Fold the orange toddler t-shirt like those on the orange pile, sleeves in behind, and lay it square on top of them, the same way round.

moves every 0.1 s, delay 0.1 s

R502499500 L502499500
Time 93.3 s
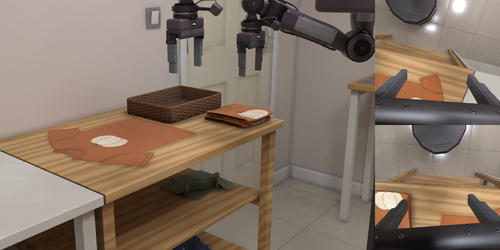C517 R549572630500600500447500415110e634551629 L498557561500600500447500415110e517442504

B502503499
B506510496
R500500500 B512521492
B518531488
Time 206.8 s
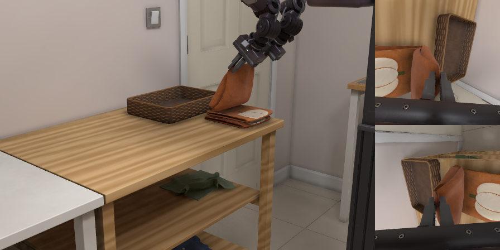C517 R561579713442573537556568453007e633485750 L539579686447573543444432547007e518485632

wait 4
R499500501 L499499500
R497500502 L498499501
R496500502 L496500502e500492501
R495500503500500501500 L495500503
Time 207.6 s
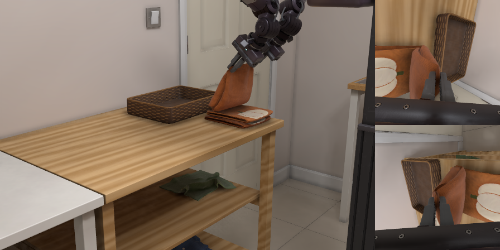C517 R560580714442573537556568453007e633485750 L537580687447573543444432547007e517484632

R494500504 L495500504
R493500505501500501500 L494500504501500501500
R493501505 L493501505
R493501505 L493501505
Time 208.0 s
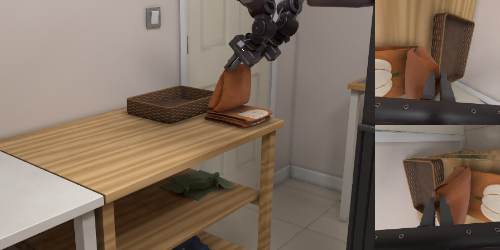C517 R557580717441572537555569454007e632484749 L534580690447572544444431546007e517482632

R492501506 L493501505
R492500506501500501500e494497498 L492500506
R492500506e493496498 L492500506501501501500
R492501505 L492501505
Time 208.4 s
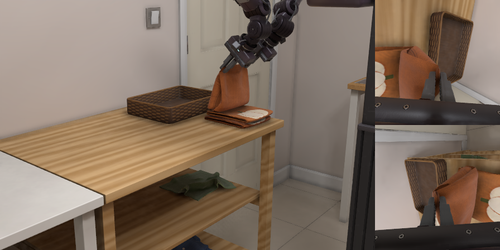C517 R553581720441571538555570454007e630483749 L530581693447572545445430546007e517480632

R493501505 L493501505
R494501505501500501500 L494500505
R494500505 L495500504
R495500504 L496500503501500501500e499502498
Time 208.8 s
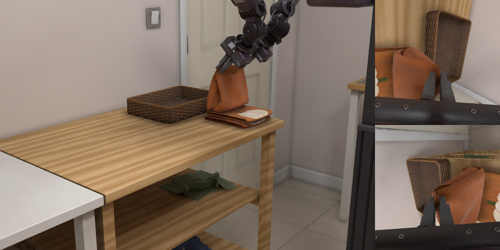C517 R550582722440571538554571455007e629483748 L527582695447572545445430546007e517478632

R496500502 L496500503e498504496
R497500502e502503500 L497500502e498505495
Re504504502
hold
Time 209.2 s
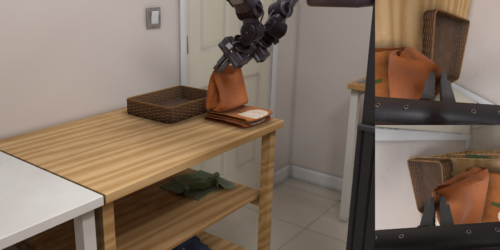C517 R548582724440571538554571455007e630484748 L525582697446571545446429546007e516480630

L501499499
hold
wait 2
R500497499 L500496499
R500494499 L501494499
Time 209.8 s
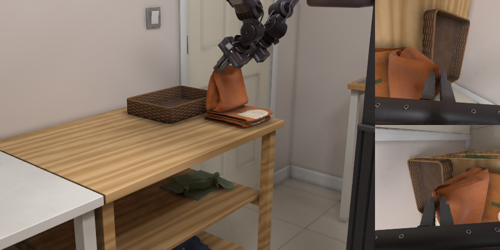C517 R548582723440571538554571455007e630484749 L525582697446571545446429546007e516480630

R501492499500500500500 L501492499499499499500
R501491499 L500491499
R500490500499500499500 L500490499
R500489500 L500490500
